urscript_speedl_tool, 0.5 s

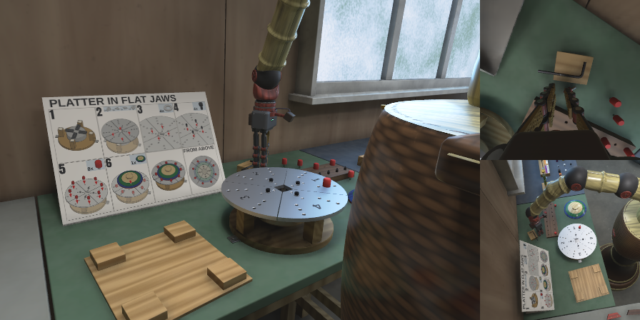R 83 342 979, 1 100 0, 44 0 90, 20. Camera 1202, 1 32 95, 100 -3 0

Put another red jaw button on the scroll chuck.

speedl(in_tool([-0.025, 0.017, 0.006, 0.00, 0.00, 0.00]), a=5)
rq_move(216)
